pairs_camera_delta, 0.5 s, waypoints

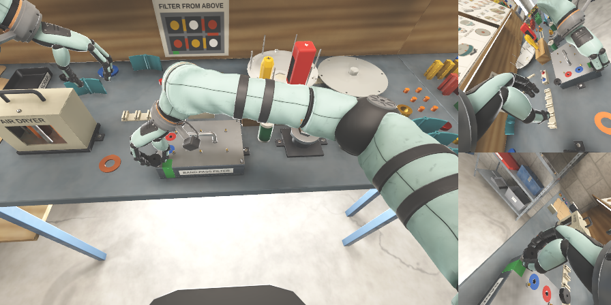R -164 15 502, -1 59 81, -100 7 -6, 20, tips 13 23 104, 20 56 105, 5 56 105. L -286 -156 473, -1 59 81, -87 39 -30, 40, tips 13 -13 105, 20 -66 105, 5 -66 105. Base. Head -3 46. Camera 1347, 1 -59 -81

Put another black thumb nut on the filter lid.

R: position x=+0 y=+1 z=+4 rotation rx=-0.2 ry=+0.1 rz=+0.1 grip=-14 thumb thumb_x=+1 thumb_y=+11 thumb_z=-3 index index_x=-1 index_y=-7 index_z=-2 middle middle_x=+0 middle_y=-4 middle_z=-2 | L: position x=+1 y=+0 z=+0 rotation rx=-0.2 ry=-0.1 rz=+0.1 grip=+1 thumb thumb_x=+0 thumb_y=+0 thumb_z=+0 index index_x=+0 index_y=+0 index_z=+0 middle middle_x=-1 middle_y=-1 middle_z=+0 | base forward=-1 left=+1 turn_left=+0.0
